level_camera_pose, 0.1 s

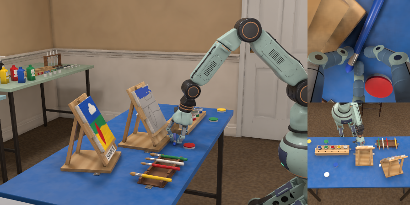R 96 591 1577, -25 97 6, 94 26 -21, 21, tips 0 -18 147, 16 9 146, -16 9 146. Base. Camera 608, 0 25 97, 100 1 0
R524648644475597506594526479021t500500500i500500500m500500500 B500500500

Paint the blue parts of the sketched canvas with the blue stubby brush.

R524648644475597506594526479016t500501500i497499500m503498500
